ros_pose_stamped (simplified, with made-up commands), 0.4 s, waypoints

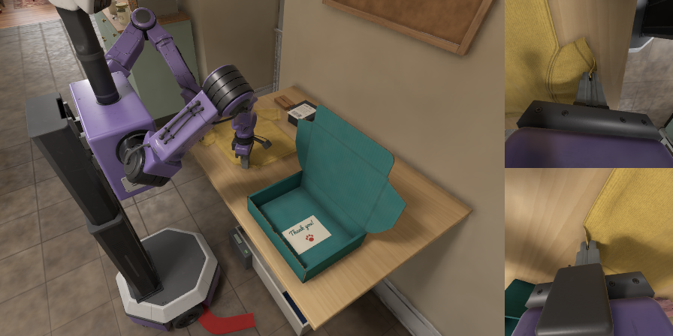R 416 -143 15, 0 0 -100, 71 71 0, 4. L 339 109 15, 0 0 -100, -97 26 0, 4. Base. Camera 18 -839 795, 37 60 -71, 85 -53 0
right_pose: {position: {x: 0.4156, y: -0.1431, z: 0.0145}, orientation: {x: 0.383, y: 0.924, z: 0.000, w: 0.002}}
right_gripper: {position: 0.0036}
left_pose: {position: {x: 0.3389, y: 0.1091, z: 0.0146}, orientation: {x: -0.608, y: 0.794, z: -0.001, w: 0.001}}
left_gripper: {position: 0.0040}
base: {forward: 0.0000, left: 0.0000, turn_left: 0.000}

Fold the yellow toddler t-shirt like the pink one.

right_pose: {position: {x: 0.4173, y: -0.1425, z: 0.0184}, orientation: {x: 0.407, y: 0.913, z: 0.001, w: -0.002}}
right_gripper: {position: 0.0003}
left_pose: {position: {x: 0.3441, y: 0.1095, z: 0.0235}, orientation: {x: -0.611, y: 0.792, z: -0.001, w: 0.001}}
left_gripper: {position: 0.0062}
base: {forward: 0.0001, left: 0.0000, turn_left: 0.000}
